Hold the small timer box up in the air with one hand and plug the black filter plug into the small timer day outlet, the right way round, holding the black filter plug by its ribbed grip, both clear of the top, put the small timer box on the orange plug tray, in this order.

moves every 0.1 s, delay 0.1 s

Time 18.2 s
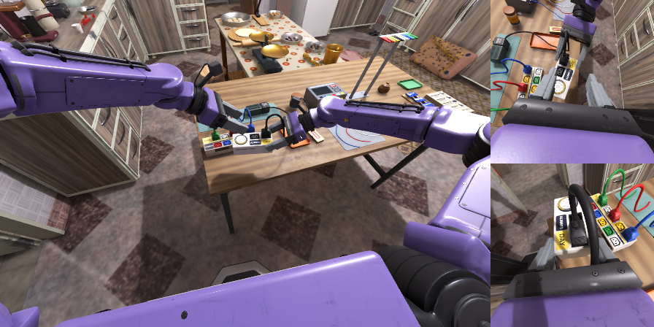C554 R518617358416554496495500600065e609553299 L498589350575564519525500403056e424518271

Re478467505
Re475467505
Re472468505
Re469469505
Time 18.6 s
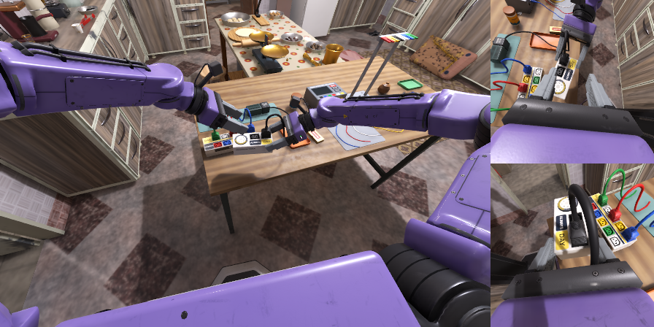C554 R518617358416554496495500600065e602543300 L498589350575564519525500403056e424518271

R501499500e467471505
Re464472505
Re461474505
Re457476505
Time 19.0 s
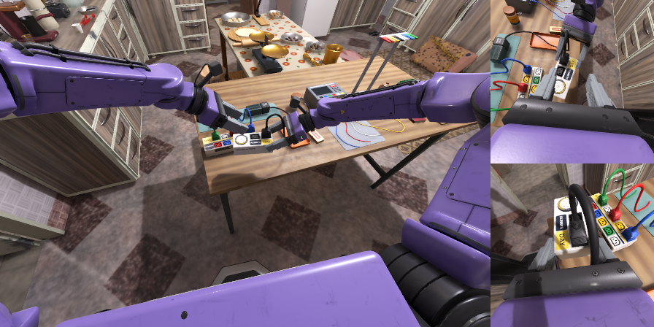C554 R518617358416554496495500600065e591533302 L498589350575564519525500403056e424518271

R503499502500503500500e461479502 L499498499500500499504
R515499508500510500500e480484496 L497495497501500497500
R528498514500517500500 L496492495501500495500
R538497519501523501500 L497492496
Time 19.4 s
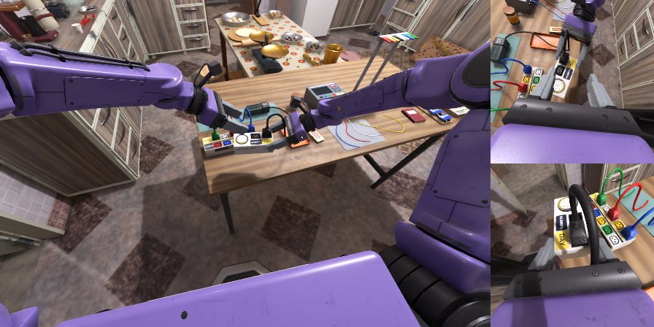C554 R521617359416554500500500600065e583527301 L498588350576562520525500403060e423518270

R542498520501525501500 L499495497
R543498520501526501500
R544498520500526501500
R543498520500526501500e520497483
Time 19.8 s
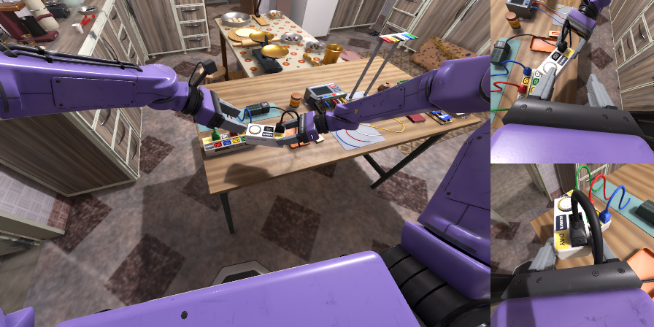C554 R533616366419553524527499596065e590526296 L497587349577560520525500403060e421518270

R543498520500526502500e519498483
R544498520501526501500
R545498519501526501500
R545497520501526501500
